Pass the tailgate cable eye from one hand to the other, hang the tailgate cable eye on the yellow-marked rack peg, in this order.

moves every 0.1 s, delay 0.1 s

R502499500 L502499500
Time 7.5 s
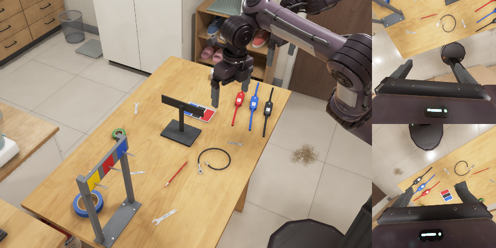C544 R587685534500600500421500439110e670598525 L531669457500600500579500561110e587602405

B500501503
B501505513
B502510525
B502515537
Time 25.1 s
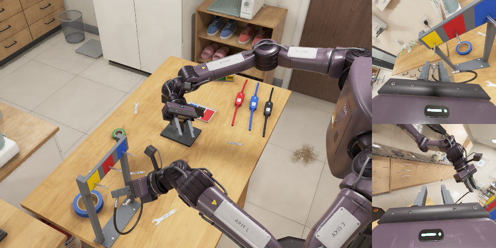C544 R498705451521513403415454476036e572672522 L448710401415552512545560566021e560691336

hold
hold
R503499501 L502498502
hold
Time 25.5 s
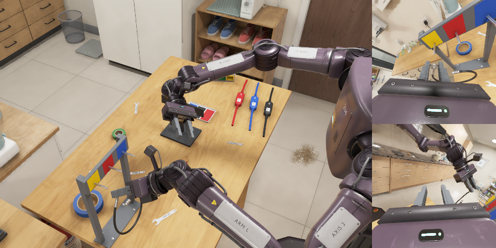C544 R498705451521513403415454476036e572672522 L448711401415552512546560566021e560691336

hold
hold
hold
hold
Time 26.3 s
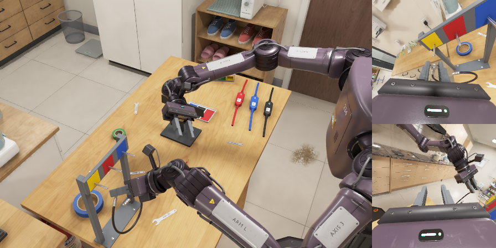C544 R498705451521513403415454476036e572672522 L446711402415552512546560566021e559691338

L487500509
L486500509
L487501509
L488500508
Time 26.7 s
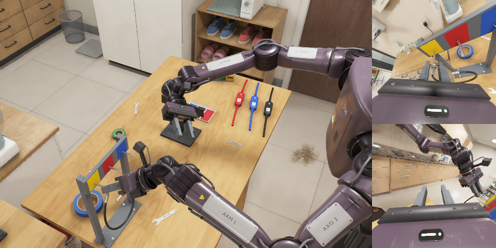C544 R498705451521513403414454476036e572672522 L439711406415552512546560566021e554691344

L490501507
L492500507
L495500506
L497500503
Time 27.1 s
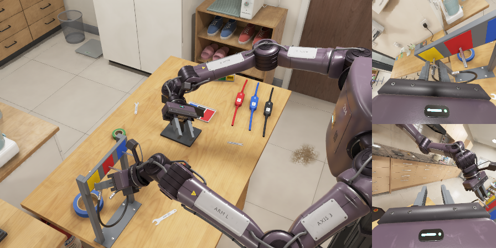C544 R498705451521513403415454476036e572672522 L434712409415552512546560566021e552691349

hold
L501498501
hold
hold
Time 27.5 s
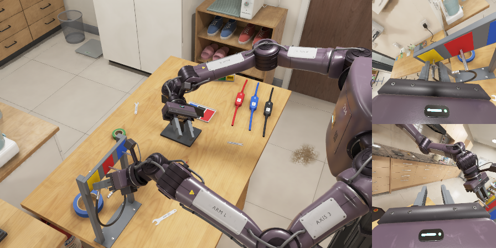C544 R498705451521513403415454476036e572672522 L433713409415552512546560566021e551691349

hold
hold
hold
L503498500
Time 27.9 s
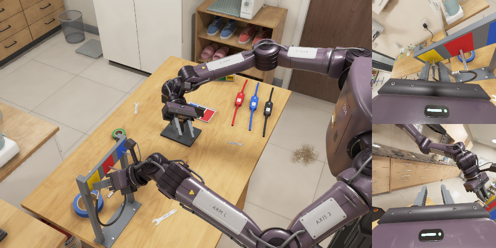C544 R498705451521513403415454476036e572672522 L433713409415552512545560566021e551691349

hold
hold
hold
hold
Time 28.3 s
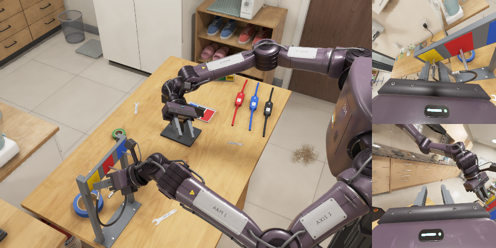C544 R498705451521513403415454476036e572672522 L434712409415552512545560566021e552691349

L502499501500499500523
hold
hold
L502498500
hold
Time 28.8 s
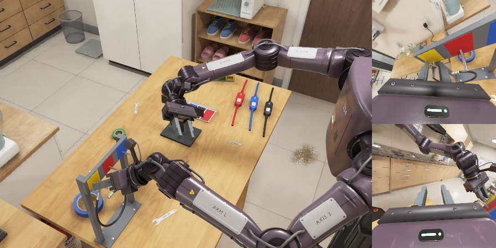C544 R498705451521513403415454476036e572672522 L434712409415552511545560567039e551691349

hold
hold
L506497499e499496499
Re499503497 L511495496
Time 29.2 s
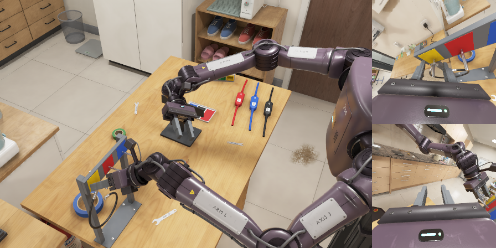C544 R498705451521513403415454476036e572672522 L434712409415552511545560567044e552691348

L520492491
L528490487
L536487482
L541486480
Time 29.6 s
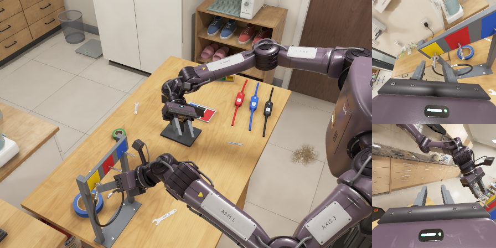C544 R498705451521513403415454475036e572672523 L443709404415551511545560567044e558690339

L541487480
L536488482
L526492487
L517495493
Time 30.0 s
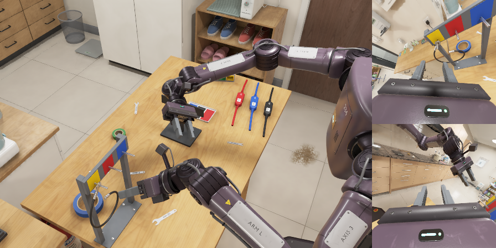C544 R499705451521513403415454476036e572672523 L458704396415551511545560566044e565688330

L508497498
hold
L502499501
hold
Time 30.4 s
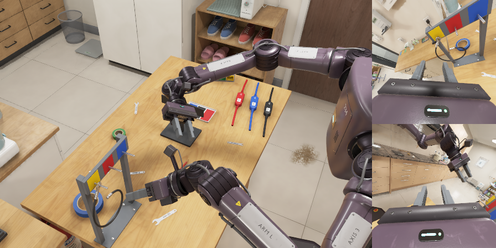C544 R498705451521513403414454476036e572672523 L462703394415552511545560567044e568687327

hold
L502499500
hold
hold
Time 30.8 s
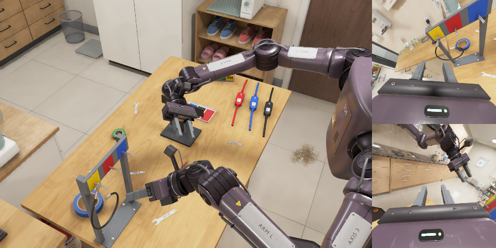C544 R498705451521513403415454476036e572672523 L462703394415552511545560567044e568687327

hold
hold
hold
hold
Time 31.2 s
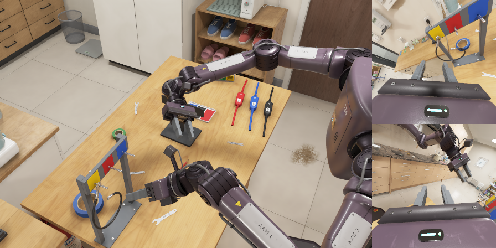C544 R498705451521513403415454476036e572672523 L462703394415552511545560566044e568687327

hold
hold
hold
hold
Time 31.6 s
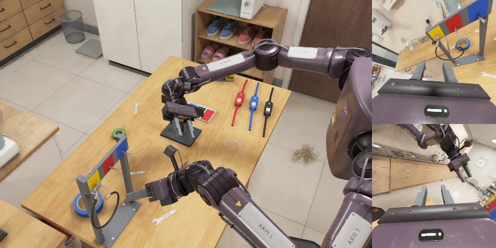C544 R498705451521513403415454476036e572672523 L462703394415552511545560566044e568687327

hold
hold
hold
hold
